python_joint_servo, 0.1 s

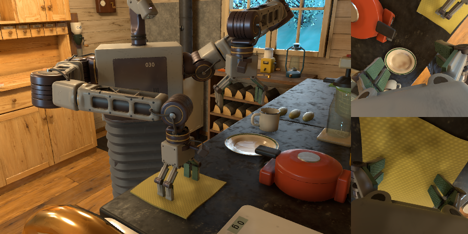R joints 93 7 -96 76 94 -85 23, 573 92 905, 0 0 -100, 72 -70 0, 110. L joints -16 126 32 116 126 -85 40, 457 296 1106, 0 0 -100, 0 -100 0, 112. Torso joints 278. Camera 1309 7 1383, -94 10 -34, 12 99 -3
right.servo_j([1.630, 0.128, -1.678, 1.334, 1.645, -1.483, 0.402])
right.gripper.move(0.110)
left.servo_j([-0.288, 2.201, 0.567, 2.026, 2.197, -1.479, 0.698])
left.gripper.move(0.112)
torso.move(0.278)

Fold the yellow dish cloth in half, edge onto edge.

right.servo_j([1.624, 0.125, -1.678, 1.326, 1.651, -1.483, 0.395])
right.gripper.move(0.106)
left.servo_j([-0.289, 2.202, 0.567, 2.025, 2.197, -1.479, 0.697])
